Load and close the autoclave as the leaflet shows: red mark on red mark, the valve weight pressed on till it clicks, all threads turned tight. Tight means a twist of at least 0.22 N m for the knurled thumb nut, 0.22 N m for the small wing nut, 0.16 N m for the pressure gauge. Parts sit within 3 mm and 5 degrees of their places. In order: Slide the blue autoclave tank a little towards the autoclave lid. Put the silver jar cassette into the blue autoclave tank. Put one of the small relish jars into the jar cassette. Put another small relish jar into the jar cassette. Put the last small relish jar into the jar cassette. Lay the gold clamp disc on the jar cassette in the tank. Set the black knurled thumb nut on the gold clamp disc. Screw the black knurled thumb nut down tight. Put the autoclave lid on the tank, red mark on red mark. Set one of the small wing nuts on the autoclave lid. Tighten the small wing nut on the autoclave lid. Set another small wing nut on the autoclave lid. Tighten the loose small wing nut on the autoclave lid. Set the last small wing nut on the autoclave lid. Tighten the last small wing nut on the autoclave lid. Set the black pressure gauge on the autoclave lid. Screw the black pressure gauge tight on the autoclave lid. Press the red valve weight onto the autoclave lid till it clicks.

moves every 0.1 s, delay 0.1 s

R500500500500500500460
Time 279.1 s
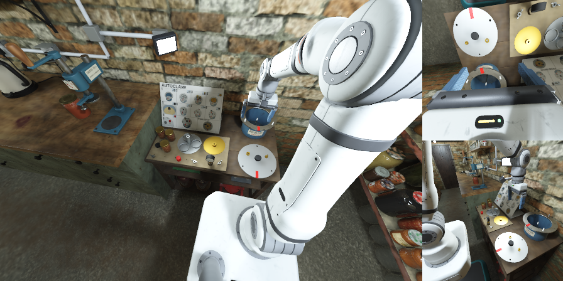C555 R552623368500600500402500520110e546518288

R503505504500504500460
R509513509500509500460
R516523516500521500460
R520531520500534500464
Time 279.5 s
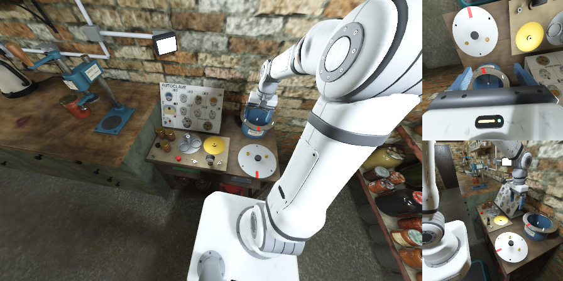C555 R555627371500600500406500533082e548520293

R521534522500545500500
R521533521500549500500
R520531520500550500500
R519531520501550500500
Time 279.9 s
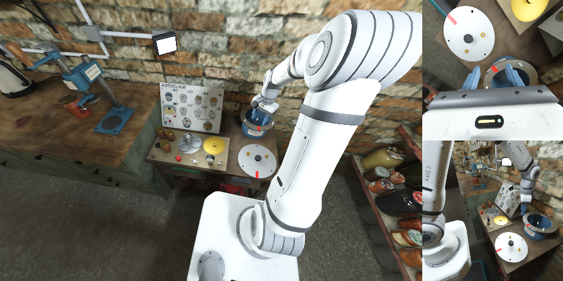C555 R563641380500600499445500583055e552527306

R519533520501550499500
R520536521500548499500
R518535519500539500500
R515532514500526500500
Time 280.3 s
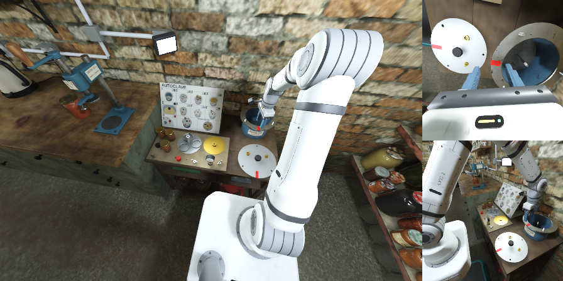C555 R571655388500600499505501600055e557536319

R509521508501513500500
hold
R500501500
hold
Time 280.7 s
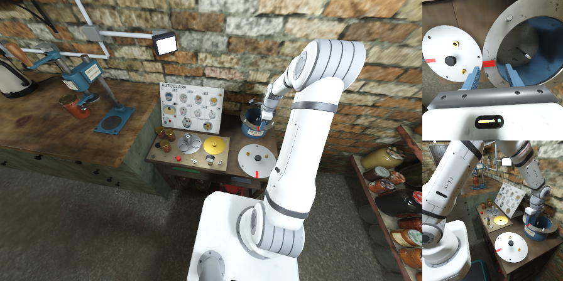C555 R573660390500600500517500599055e559540323

R500500500
R500502500
R497510497
R494519495
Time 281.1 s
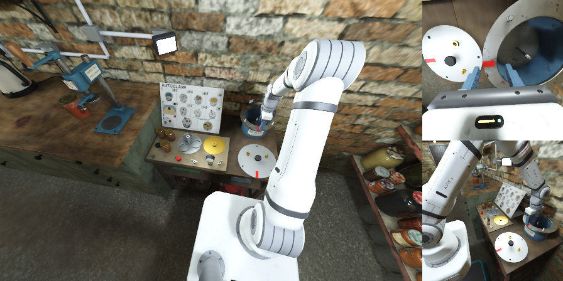C555 R573661390500600500517500599055e559540323

R495523496
R498519499
R500511499
hold
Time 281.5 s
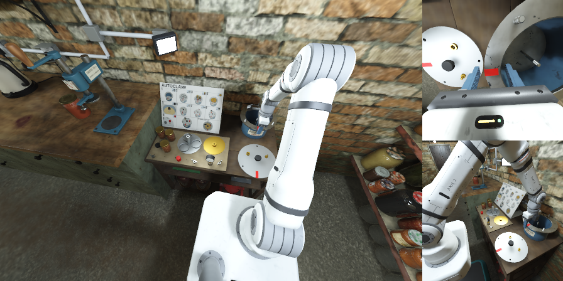C555 R572669389500600500517500599055e559543326

hold
hold
R500500500500500500460
R500500500500500500460
R500500500500500500460
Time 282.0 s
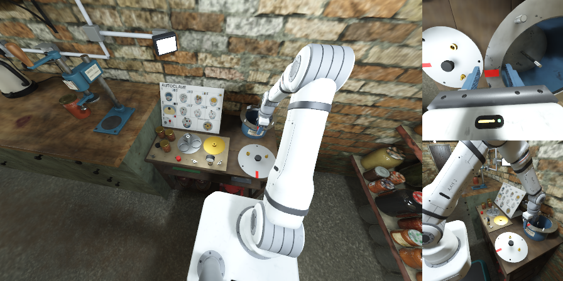C555 R572669389500600500517500599053e559543326

R500499500500500500460
R500499500500500500460
R500500499500500500465
hold
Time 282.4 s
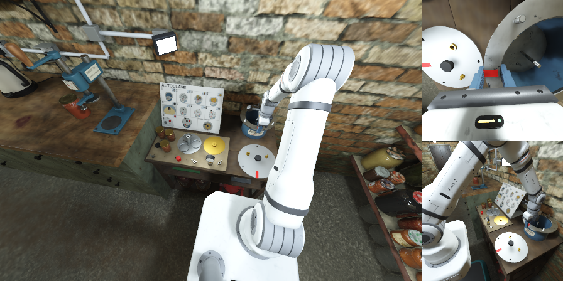C555 R572669389500600500516500599033e559543326

R499500495
R498499490
R497499484
R496499478
R495498474
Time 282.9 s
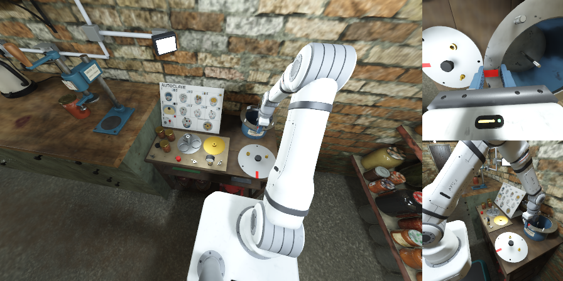C555 R571669387500600501516499599033e559542324

R495496473498500500500
R496495476
R496494478
R497494483
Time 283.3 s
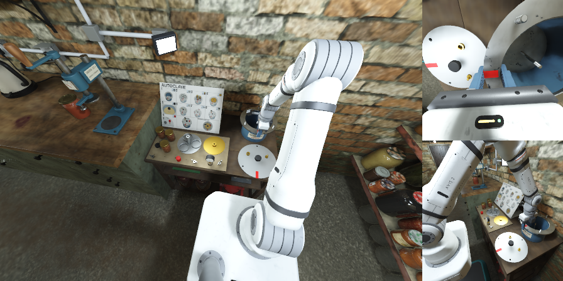C555 R570670380500600500517499599033e558539321

R498495490
R499495497
hold
hold
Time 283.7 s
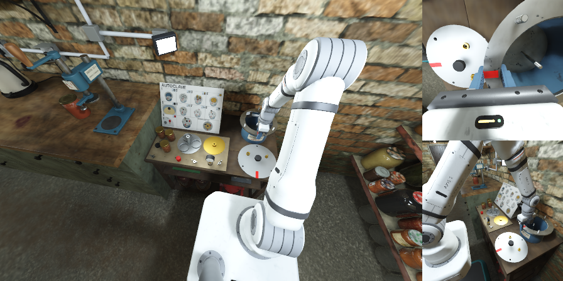C555 R570670378500600500517500599033e558539322

R500494498500500500516
R500492498
R499488498
R498483498
R493478500
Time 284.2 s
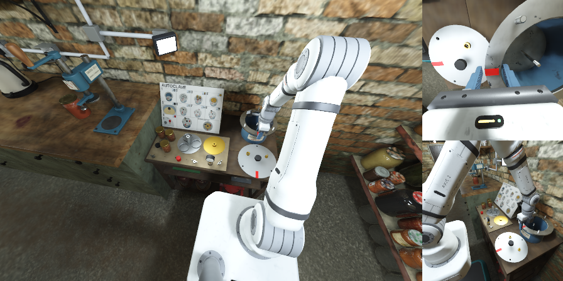C555 R570666378500600500517500599049e558537320

R485470501
R466469502
R449478501500498500500
R435494502499492500500
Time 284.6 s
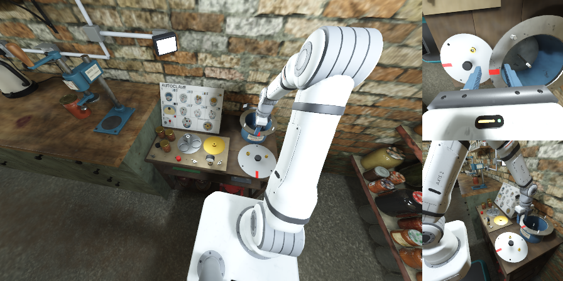C555 R558656379500600500516500599049e551532314

R429504502500486500500
R427510502500480501500
R427511503500477501500
R427512503500474501500
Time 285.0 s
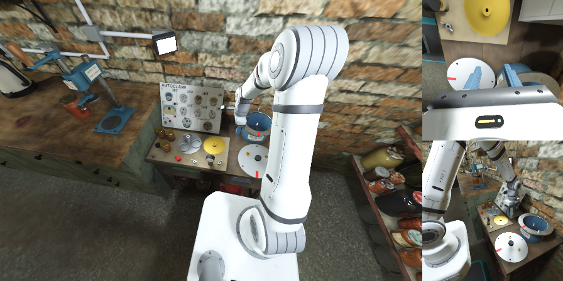C555 R529658379500600500492500600049e537533316

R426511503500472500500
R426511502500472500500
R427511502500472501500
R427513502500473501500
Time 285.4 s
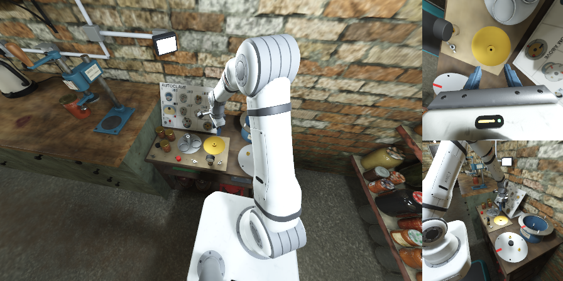C555 R500663380501600500455500589049e522538319

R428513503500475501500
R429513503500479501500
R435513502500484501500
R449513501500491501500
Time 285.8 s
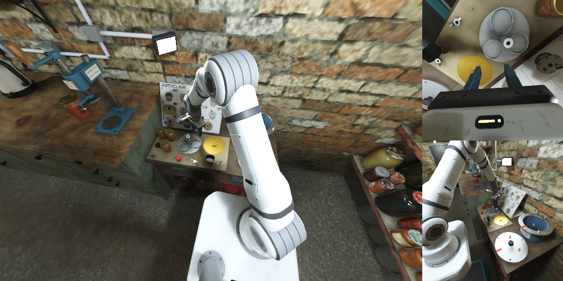C555 R475667381500600500433500574049e510545321

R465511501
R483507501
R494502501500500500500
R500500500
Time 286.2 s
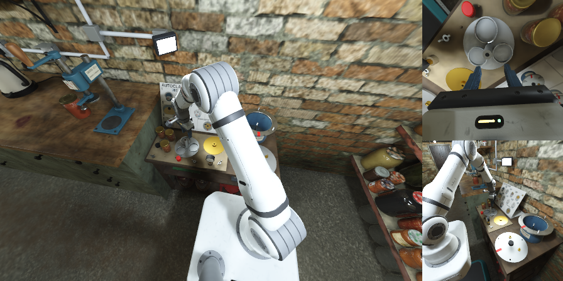C555 R463671381500600500429500570049e501552323

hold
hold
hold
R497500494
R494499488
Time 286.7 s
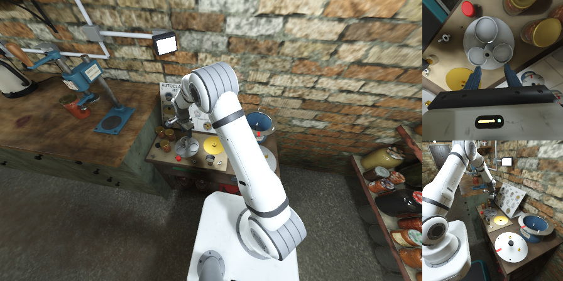C555 R463671381500600500429500570049e501551323

R493499483
R494499484
R496500490
hold
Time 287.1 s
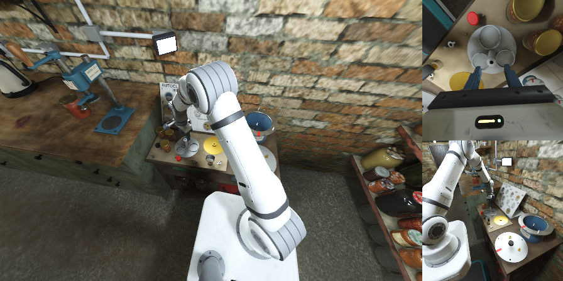C555 R461671375500600500429500570049e500550320

hold
hold
R500513500500500500496
R500525500
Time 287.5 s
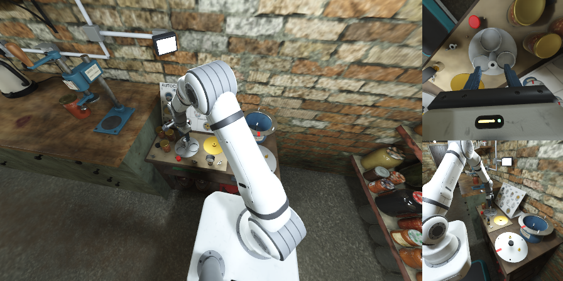C555 R460671374500600500429500570049e500549320

R500530500
R500524500
R500514499
hold
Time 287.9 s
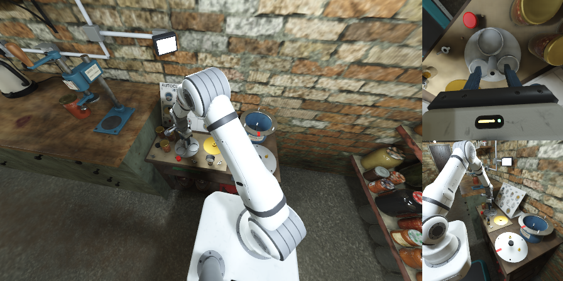C555 R460682374500600500429500570049e497556324

hold
hold
hold
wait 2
R500500500500500501460
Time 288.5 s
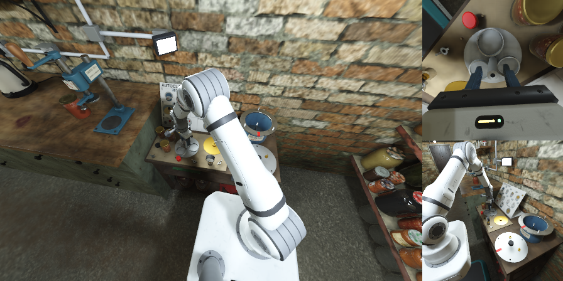C555 R460682374500600500429500570045e497556324

R500500500500500501460
R500499500500500500460
R500499500500500500463
hold
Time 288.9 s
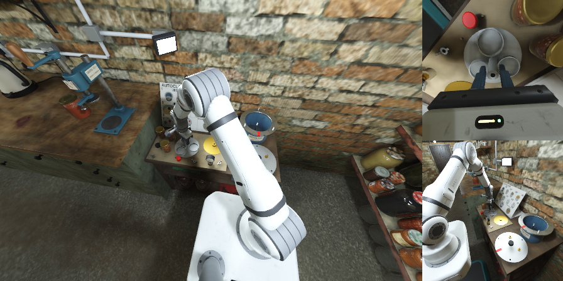C555 R460682374500600500429500570021e497556324

hold
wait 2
R500494500
R501484500
R507468502500499500500
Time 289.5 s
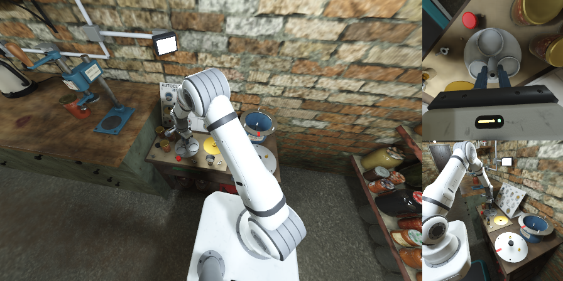C555 R460681374500600500429500570021e498554323

R517451505500497500500
R531444508500494500500
R546446511500493500500
R557456513500492500500
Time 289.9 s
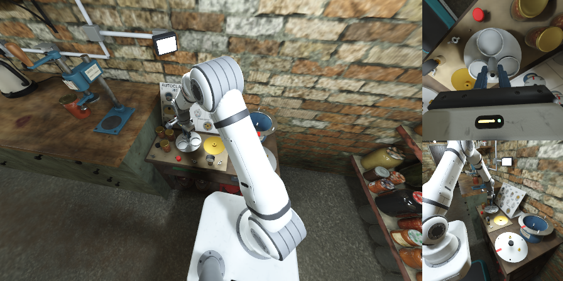C555 R469663376500600500425500566021e508542317

R563463516500491500500
R567470516500490499500
R569475517500489499500
R571479517500489500500
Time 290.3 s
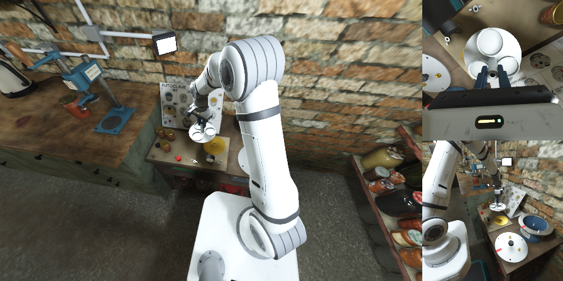C555 R494649383500600500417500556021e523534314

R571482518501489500500
R572483517501489499500
R572484517500489499500
R572485518500489500500
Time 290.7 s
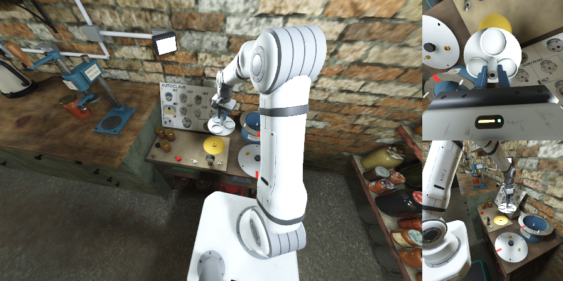C555 R522642390500600500409500542020e536532314

R573487518500490500500
R573490518500490499500
R573494518500491499500
R569503517500493500500
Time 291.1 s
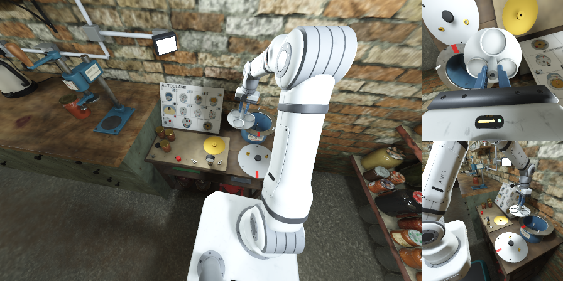C555 R551637397500600500404500529020e549534317

R562514515500495500500
R547523511500496499500
R527527507
R511522503
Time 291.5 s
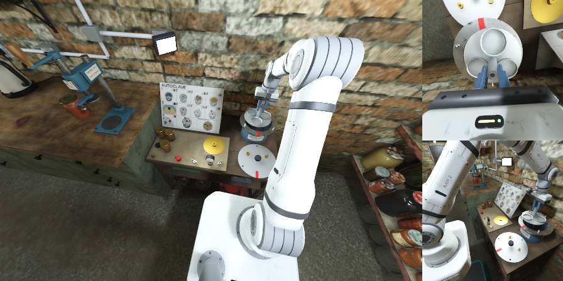C555 R573643402500600499402500522020e558540324

R502511501501500500500
hold
hold
hold
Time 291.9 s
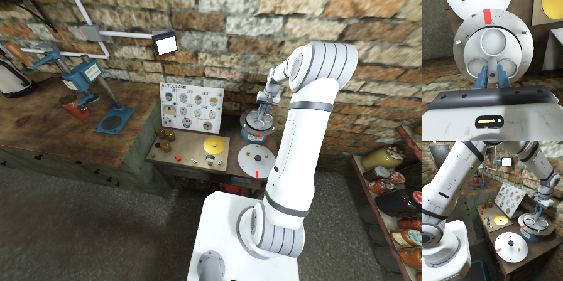C555 R574648403500600500402500522020e559542325

hold
R499504500500492500500
R499510500500485500500
R499514500500486500500
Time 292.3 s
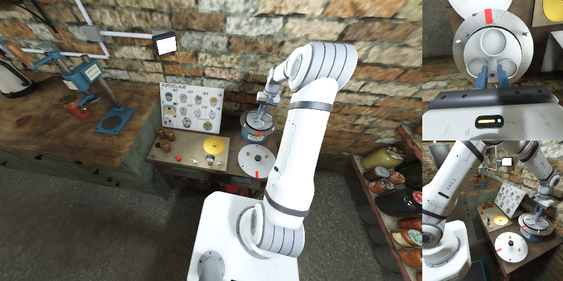C555 R574650403500600500401500512020e559542326

R499514500500491500500
R499512500
R499511500
R500507499
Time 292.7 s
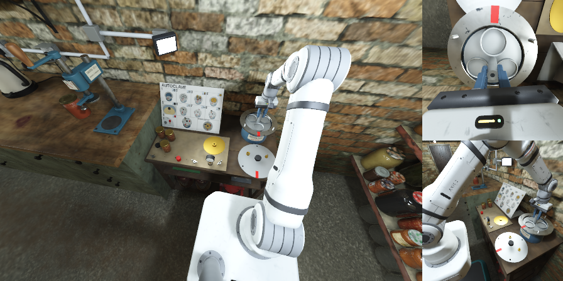C555 R574655403500600500400500504020e559545328

R500502499
R500498500500500500500
hold
hold
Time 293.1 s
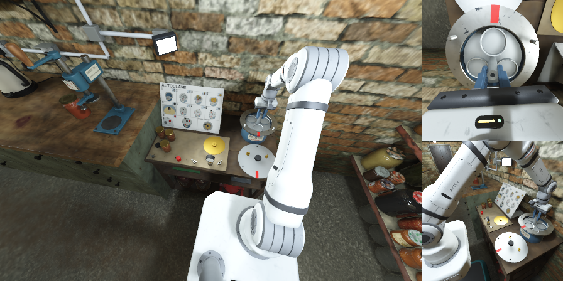C555 R574656403500600500400500504020e559545328

R500510499
R500522499
R500537499
R500543499
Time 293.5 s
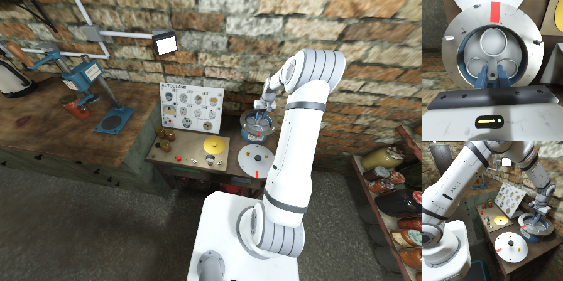C555 R574664403500600500400500504020e560549331

R500546499
R500542499
R500532499
R499520500
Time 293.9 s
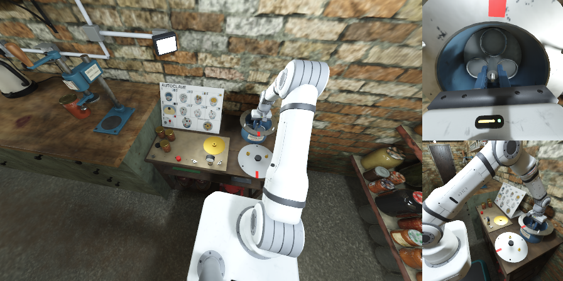C555 R574681403500600500400500504020e561558338

R499508500
hold
R500501499
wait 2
R500500499500500500540
R500498499500500500540
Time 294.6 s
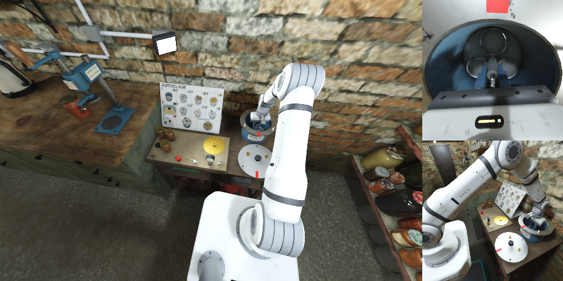C555 R574683403500600500400500504020e561559339

R500490499500500500540
R500479500500500500540
R499462500500500500538
R495450500
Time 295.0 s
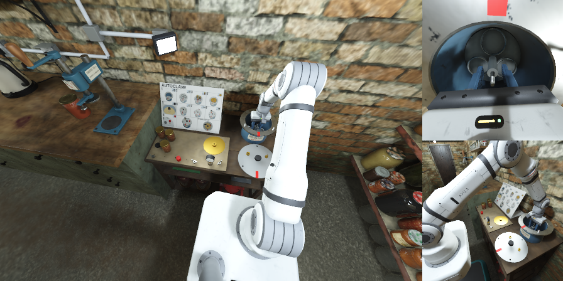C555 R574678403500600500400500504048e561554336

R480447499
R462455497
R444468496
R434478494
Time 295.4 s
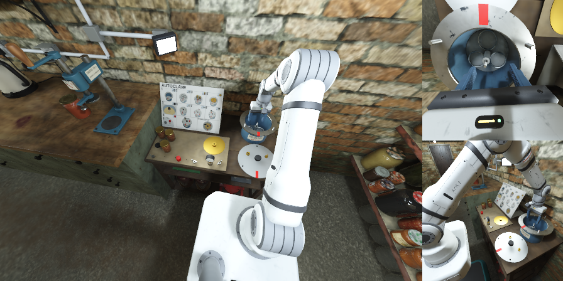C555 R564659402500600500400500504072e552544328

R428488494500504500500
R426493494500510501500
R426499494500517501500
R427500494500524501500
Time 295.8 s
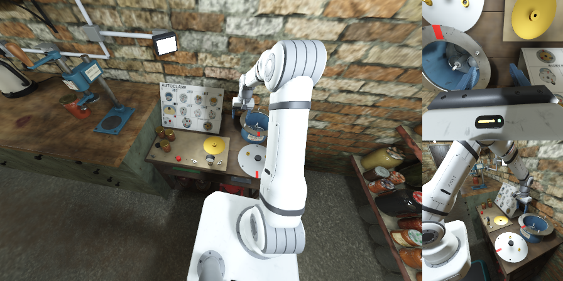C555 R535654400500600500401500513072e539540325

R427502494500529500500
R426503494500532500500
R426504494500534501500
R426504493500535501500
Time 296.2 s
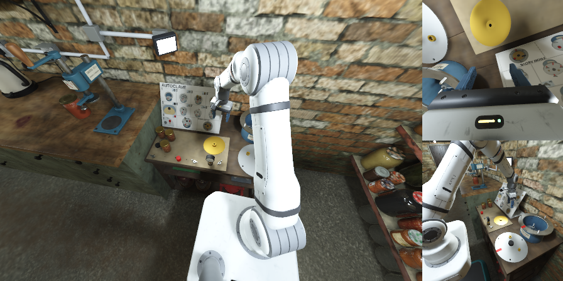C555 R506655397501600500414501551072e524543325

R427503494500534501500
R427503494500531501500
R427505494500527501500
R427506494500523501500
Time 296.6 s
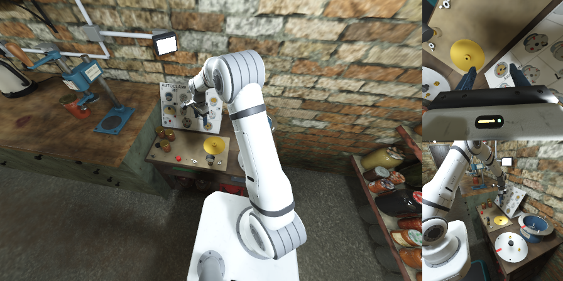C555 R477656394500600500444500583072e509549325

R427509494500514500500
R428512494500506500500
R432519494
R439524495
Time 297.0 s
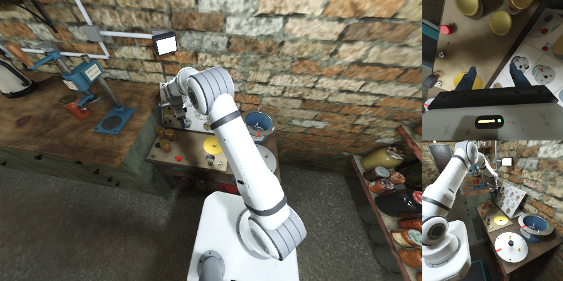C555 R448660392501600500459500591072e494561326

R458526496
R477524498
R492515499
hold
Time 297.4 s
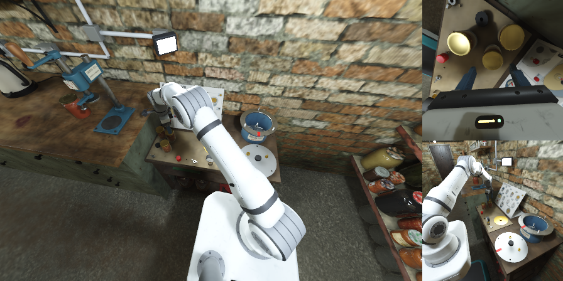C555 R433670390501600500459500591072e486571327

hold
hold
hold
hold
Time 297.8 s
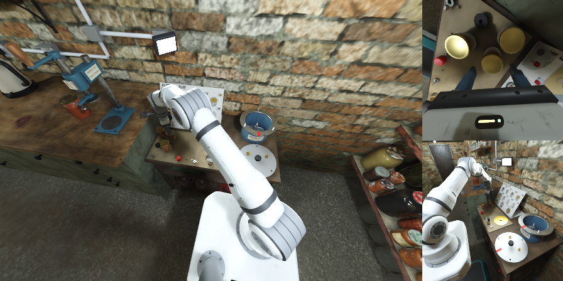C555 R432671390500600500459500591072e486571327

R501507500
R501516499
R501525499
R500528499
R500524499
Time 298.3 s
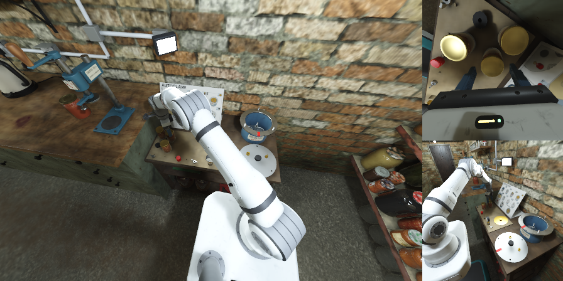C555 R433678390500600500459500591072e485575328

R500517499
R500508500
hold
hold
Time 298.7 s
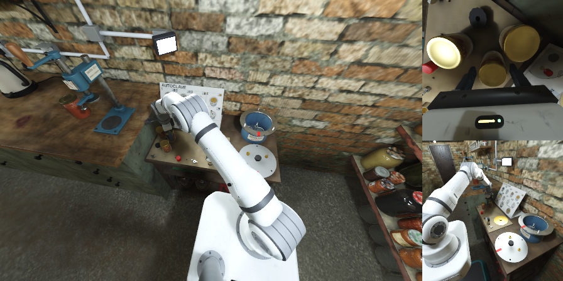C555 R433684390500600500459500591072e484578329

hold
R500499500500500500460
R500499500500500500460
R500499500500500500460
R500500499500500500460
R500500500500500500460
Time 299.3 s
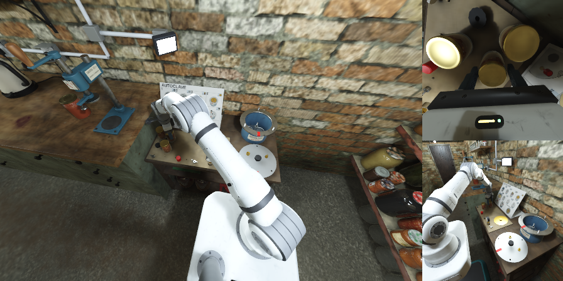C555 R433683390500600500459500591055e484578329

R500500500500500500490
R502495500500500500490
R505485500500500500490
R517473502
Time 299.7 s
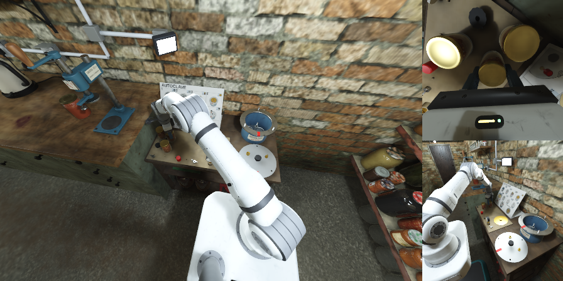C555 R433683390500600500459500591053e485576329

R535464504
R553463506500501501500
R563466507
R568471507500501500500
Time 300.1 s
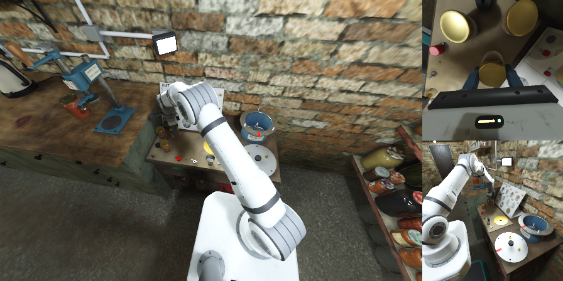C555 R448670392499600500460499592053e497561327

R569475507
R570477507500501499500
R571478507
R571479508500501499500
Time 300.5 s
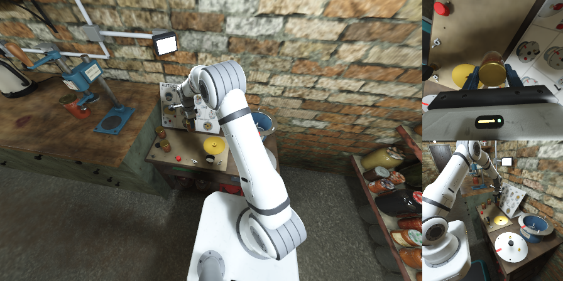C555 R476660395499600500461500592053e512548326

R571480508500501500500
R571480508500502500500
R571480508
R571479508500501499500
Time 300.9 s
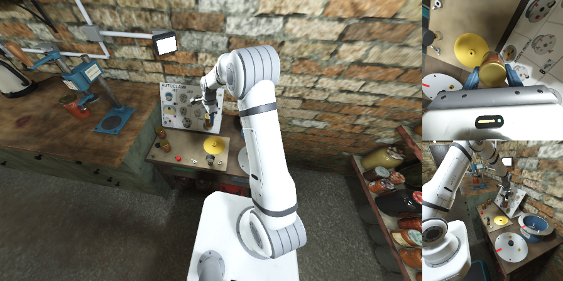C555 R504653398499600500463499593053e527541324

R571480507500501499500
R572480507
R571481507500501500500
R571481508500501500500
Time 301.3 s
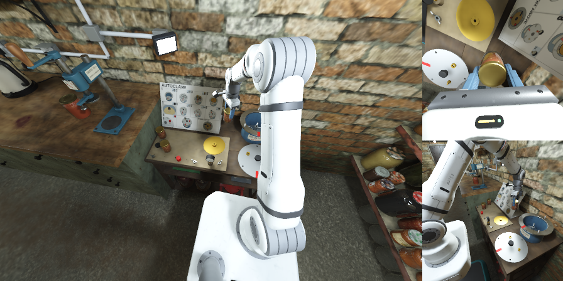C555 R532645401499600500464500593053e541538322

R571483508
R572486508500501499500
R573490508
R570499507500501499500
